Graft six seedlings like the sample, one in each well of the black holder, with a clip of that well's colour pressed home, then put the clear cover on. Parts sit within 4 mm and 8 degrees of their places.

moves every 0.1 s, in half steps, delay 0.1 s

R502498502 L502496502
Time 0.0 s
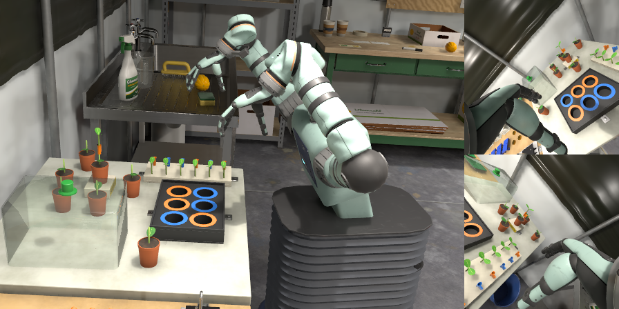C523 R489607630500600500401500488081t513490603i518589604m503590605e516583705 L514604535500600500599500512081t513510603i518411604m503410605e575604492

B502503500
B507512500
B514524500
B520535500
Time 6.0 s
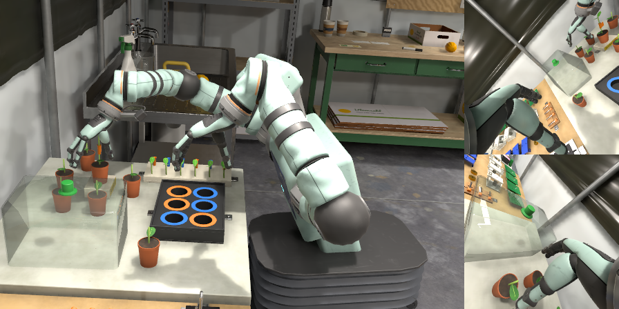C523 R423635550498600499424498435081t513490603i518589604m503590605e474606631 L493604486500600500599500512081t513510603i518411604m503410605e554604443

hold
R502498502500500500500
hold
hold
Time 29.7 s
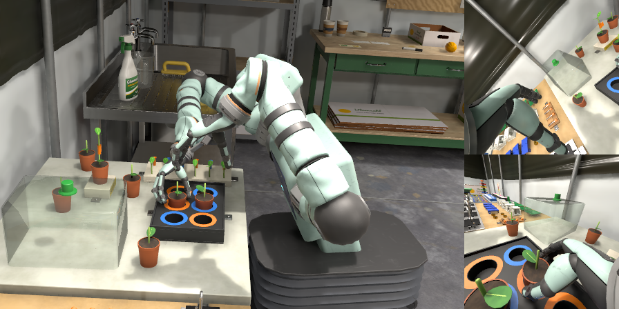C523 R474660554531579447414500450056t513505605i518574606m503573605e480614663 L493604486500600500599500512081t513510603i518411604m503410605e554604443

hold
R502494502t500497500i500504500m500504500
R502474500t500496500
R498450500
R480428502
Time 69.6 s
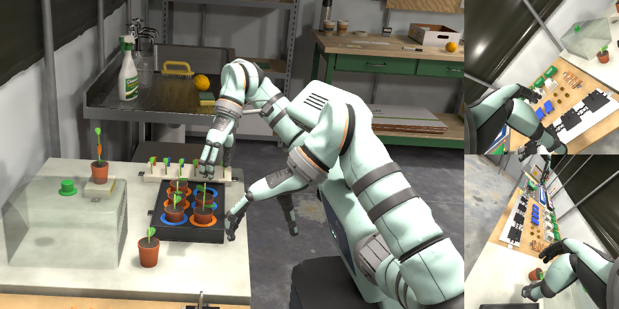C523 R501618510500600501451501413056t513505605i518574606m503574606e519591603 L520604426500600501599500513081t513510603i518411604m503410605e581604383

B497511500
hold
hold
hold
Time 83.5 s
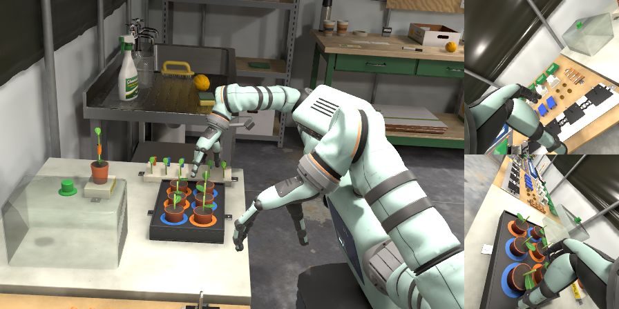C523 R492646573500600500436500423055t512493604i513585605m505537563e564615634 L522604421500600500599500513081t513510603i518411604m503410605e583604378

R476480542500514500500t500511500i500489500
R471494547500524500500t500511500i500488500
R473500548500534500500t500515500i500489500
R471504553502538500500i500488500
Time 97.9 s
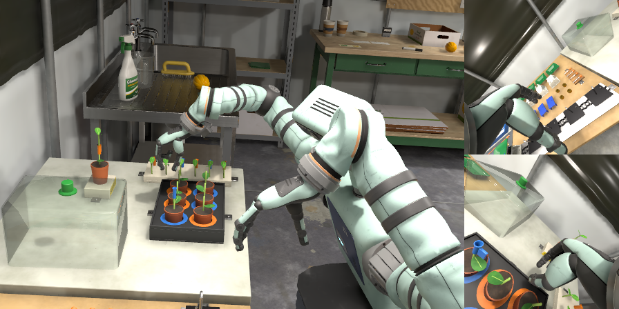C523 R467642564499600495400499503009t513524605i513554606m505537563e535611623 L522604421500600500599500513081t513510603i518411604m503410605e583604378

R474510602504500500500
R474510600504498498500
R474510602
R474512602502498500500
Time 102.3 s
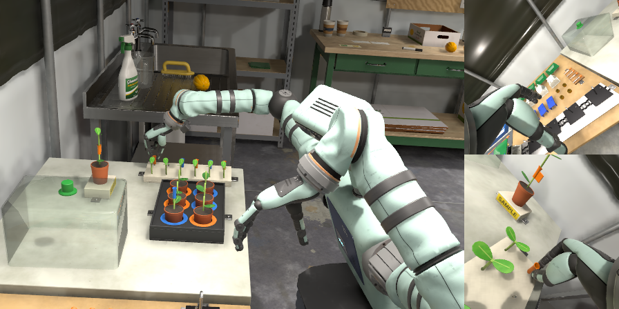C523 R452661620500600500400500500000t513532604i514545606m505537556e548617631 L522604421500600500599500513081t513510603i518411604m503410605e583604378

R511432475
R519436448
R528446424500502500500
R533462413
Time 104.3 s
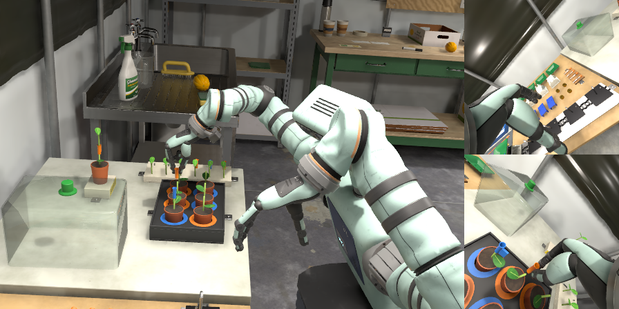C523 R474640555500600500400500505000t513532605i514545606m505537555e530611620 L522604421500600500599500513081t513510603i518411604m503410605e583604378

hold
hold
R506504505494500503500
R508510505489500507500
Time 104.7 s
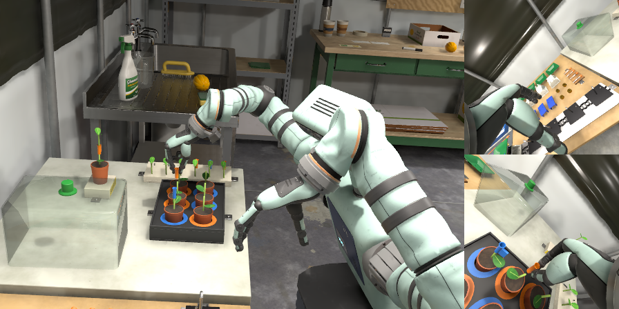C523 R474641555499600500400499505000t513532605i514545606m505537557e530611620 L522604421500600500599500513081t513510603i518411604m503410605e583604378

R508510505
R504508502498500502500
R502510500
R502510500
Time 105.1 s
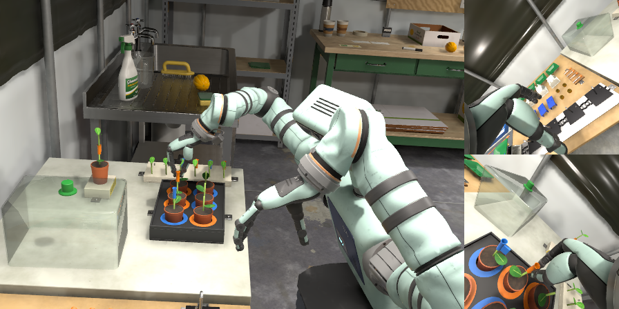C523 R475643556497600495400497505000t513532605i514545606m505537557e533613623 L522604421500600500599500513081t513510603i518411604m503410605e583604378

hold
hold
R502498500
R502498500
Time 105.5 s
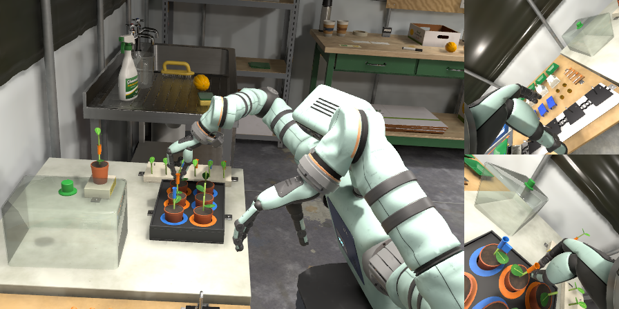C523 R475645556497600495400497505000t513532605i514545606m505537557e534613623 L522604421500600500599500513081t513510603i518411604m503410605e583604378

Rt501506498i501494498m500500501
R502500500t501511496i501490496m500500499
R502502500t502514495i502487495m500500498
R502504500i502486495
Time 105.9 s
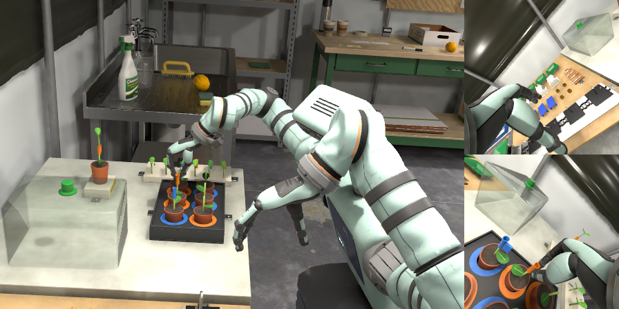C523 R475645556497600495400497505000t513533604i514545605m505537556e534613623 L522604421500600500599500513081t513510603i518411604m503410605e583604378

R502504502m500500498
R502504502t502514494i503485493m500501498
R502506500t502517493i503482492
R502508500t503520491i504480490
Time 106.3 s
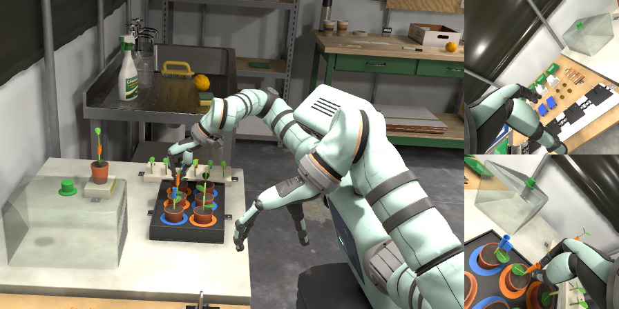C523 R475646556496600495400496505000t513533604i514544605m505538554e534613624 L522604421500600500599500513081t513510603i518411604m503410605e583604378

R502510500t503522489i505478488m500500499
R502510500t504525488i505475486
R502510500500500500500t504527486i506473484
hold
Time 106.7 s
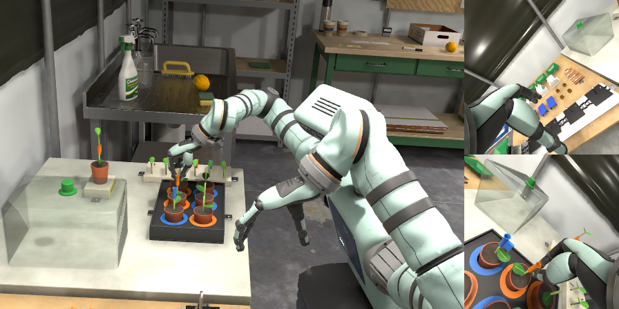C523 R475647556496600495400496505000t513534604i514544605m505538553e534614624 L522604421500600500599500513081t513510603i518411604m503410605e583604378

R502506500t504526486
R502500500
R502494500
R502494500
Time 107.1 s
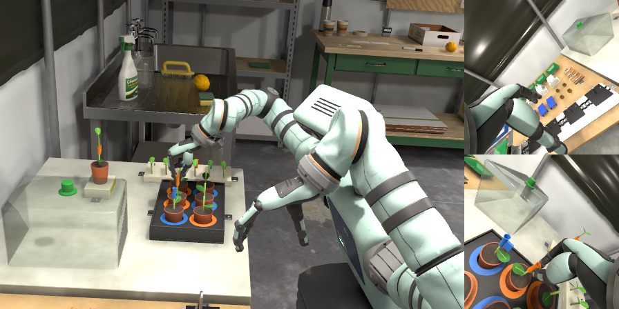C523 R475647556496600495400496505000t513534604i514544605m505538553e534614624 L522604421500600500599500513081t513510603i518411604m503410605e583604378

Rt504524488i505475486
Rt503516493i504482492
Rt502512496i502487495
hold
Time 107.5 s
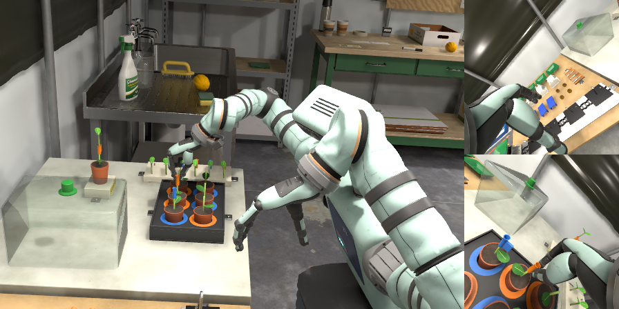C523 R475646556496600495400496505000t513534604i514544606m505538553e534613624 L522604421500600500599500513081t513510603i518411604m503410605e583604378

R502496500t502509497i502489496
R502490500t502508497i502491497
R502488500t501506498i501493498
Rt501505498i501494498m500500501
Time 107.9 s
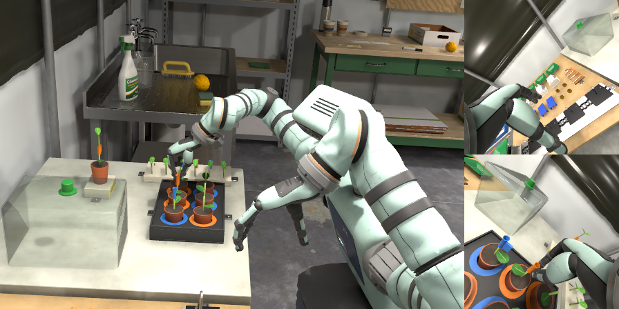C523 R475645556496600495400496505000t513533604i514545606m505538553e534613624 L522604421500600500599500513081t513510603i518411604m503410605e583604378

hold
R502496500t501505498i501496498m500499502
Rt501506498i500498499m500499503
hold
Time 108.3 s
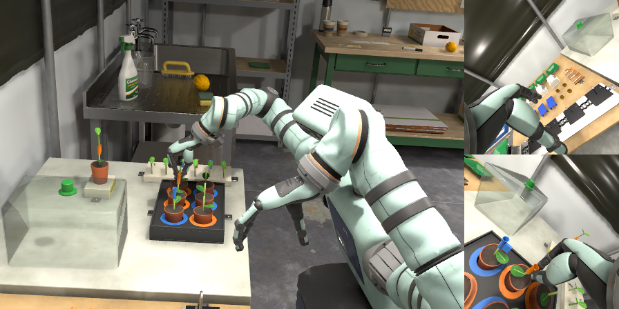C523 R475645556496600495400496505000t513530605i514542605m505538554e534613623 L522604421500600500599500513081t513510603i518411604m503410605e583604378

Rm500500502
hold
R502500500
R502504500
R502504502
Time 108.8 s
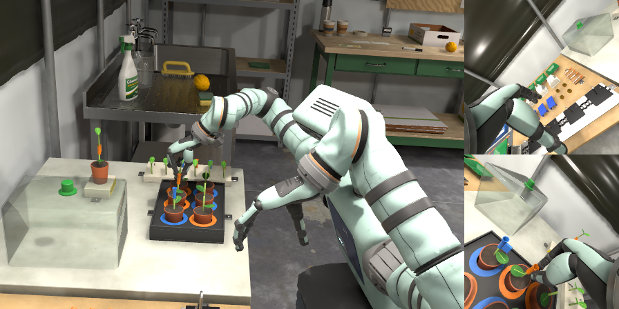C523 R475645556496600495400496505000t513530605i514542605m505537557e534613623 L522604421500600500599500513081t513510603i518411604m503410605e583604378

hold
R502498500
hold
Ri500499500
Rt501503499
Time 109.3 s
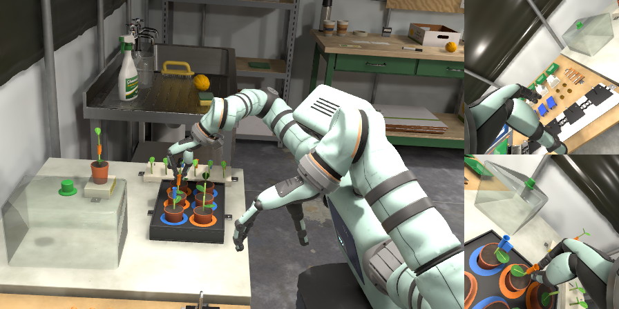C523 R475646556496600495400496505000t513530605i514542605m505537557e534613624 L522604421500600500599500513081t513510603i518411604m503410605e583604378

Rt500499500i500499500
Rt500498500i500501500
Rt500498500
Rt500498500i499502501
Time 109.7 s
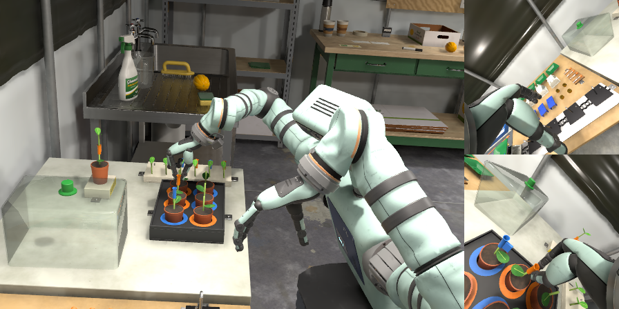C523 R475646556496600495400496505000t513530605i514543606m505537557e534613624 L522604421500600500599500513081t513510603i518411604m503410605e583604378

Rt500497500i499505501
Rt500491499i498515500m500500502
Rt500494500i499511500m500500504
Rt500497500i499507499m500500502
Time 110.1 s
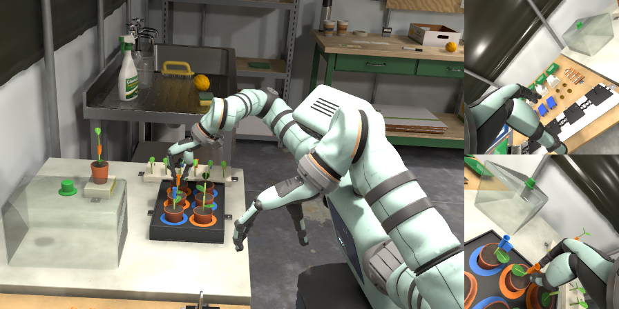C523 R475646556496600495400496505004t513525605i513548606m505537557e534613624 L522604421500600500599500513081t513510603i518411604m503410605e583604378

Rt500502500m500500502
Rm500500502
Rm500500503
Rm500500502
Rt500501500
Ri500499500
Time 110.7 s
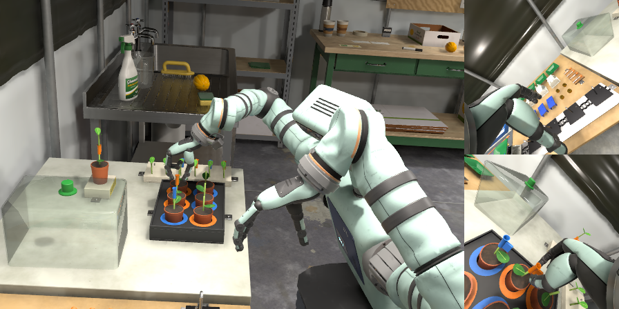C523 R475646556496600495400496505009t513524604i513555605m505537562e534613624 L522604421500600500599500513081t513510603i518411604m503410605e583604378

R504492500 L504492500
R504478500e500488498 L506480501e502484500
R504464500500500502500e504474498 L508466501500500502500e508466501
R508452501e506460497 L510454503e514452501
R508448501500500502500e504458496 L510448503e510446505
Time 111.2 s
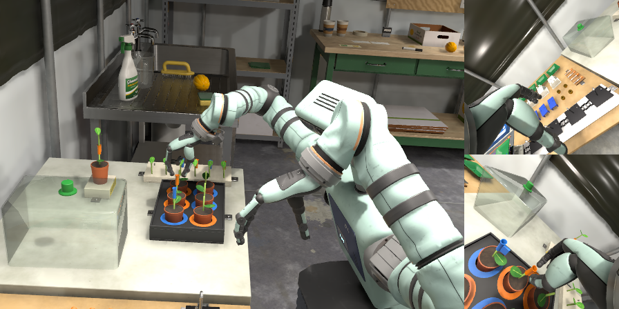C523 R475642556496600495400496505008t513525604i513554605m505537562e535610624 L522600421500600500599500513081t513510603i518411604m503410605e584601378

R502448500e503460494 L506446503e508446505
R500456502e503460494 L500454500e508450503
R500456500e505458494 L498456500e510450503
R502456500e505458494 L500458500500500502500e510452503
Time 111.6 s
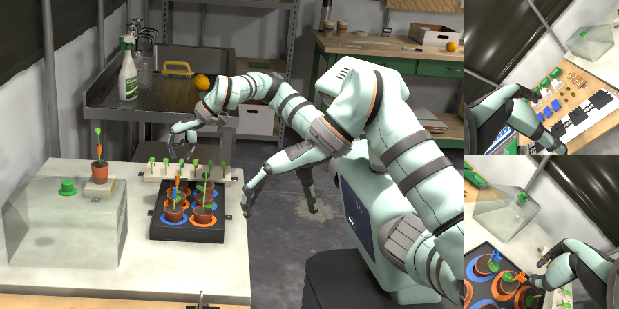C523 R476630556495600495400495505008t513525604i513554605m505537562e536600623 L523589421499600500599501513081t513510603i518411604m503410605e587589379

R502458500e505462494 L504458500e510454503
R502462500e503464494 L504462500e510454503
R500460500e503462494 L502460502500500500500e506452503
R500456500e505458494 L498456502e506450505
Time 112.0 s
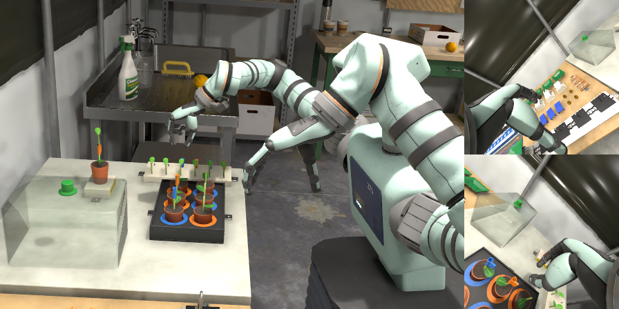C523 R476621556495600495400495505008t513525604i513554605m505537562e538591622 L523580421499600500599501513081t513510603i518411604m503410605e589578379

R500464500e505462494 L500462500e506454503
R502462500500500500500e503464494 L500460500500500500500e504456502
R500458500e503462494 L500456500e502454504
R500462502500500498500e503464494 L500460500e500458504
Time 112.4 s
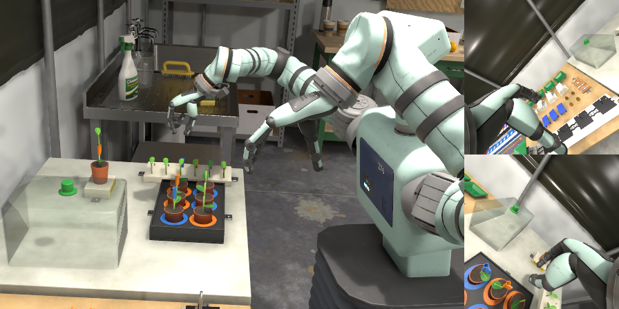C523 R476613556495600495400495505008t513525604i513554605m505537562e539582621 L523571421499600500599501512081t513510603i518411604m503410605e591568380

R500470500e501470494 L498470500e502462502
R500482500e500478496 L498482500500500498500e504470500
R500494500 L498494502
hold
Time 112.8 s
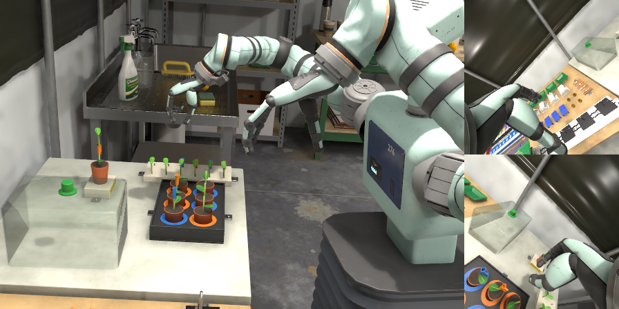C523 R475607556496600495400496505008t513525604i513554605m505537562e540575620 L522565421500600500599500512081t513510603i518411604m503410605e592559380

hold
hold
R504494500
R505494507t500499500i500501500
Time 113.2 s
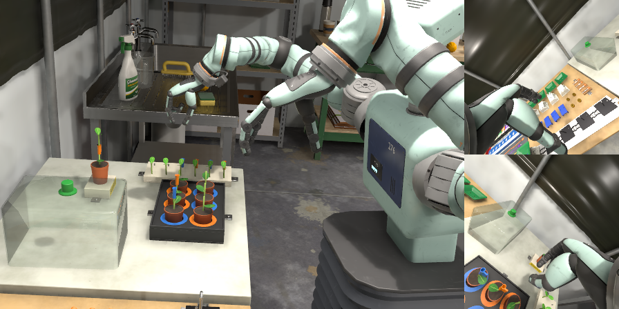C523 R475607556496600495400497505008t513525604i513554605m505537562e540575620 L521565421501600500599499512081t513510603i518411604m503410605e592559380

R504492524
R501498546 L504496500
R499522568500498498500
R500546584502498498500
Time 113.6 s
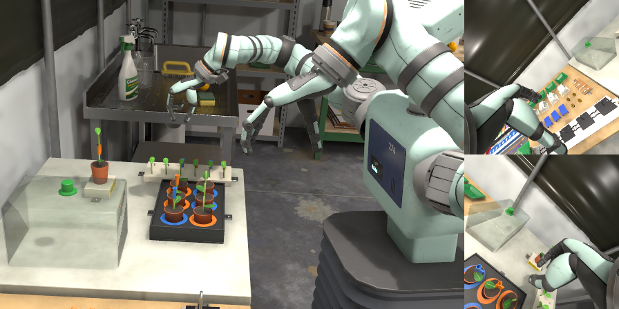C523 R475607561496600495400496505009t513524604i513555605m505537562e544575623 L522565421500600500599500512081t513510603i518411604m503410605e592559380

R499558592504498498500
R499562590
R499562588502498498500
R499562586
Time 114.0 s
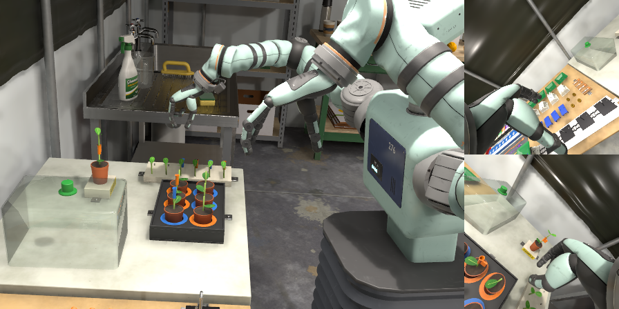C523 R474620580498600497400498503009t512524604i513555605m505537562e555577631 L522565421500600500599500512081t513510603i518411604m503410605e592559380

R499560586502498500500
R499560588504498500500
R499562588502498498500
R499562586502498498500
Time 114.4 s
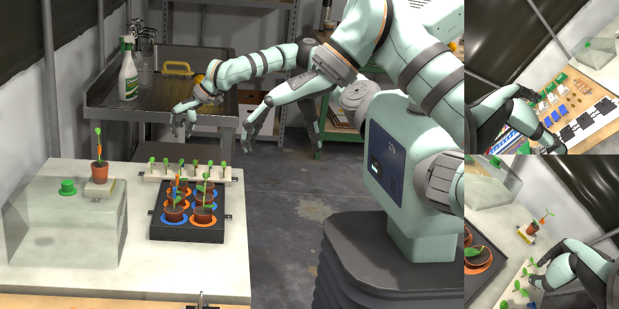C523 R474634600499600498400499501009t512524604i513555605m505537562e563578635 L522565421500600500599500512081t513510603i518411604m503410605e592559380

R500560578
R501556568502498500500
R500544544
R500530522502500500500
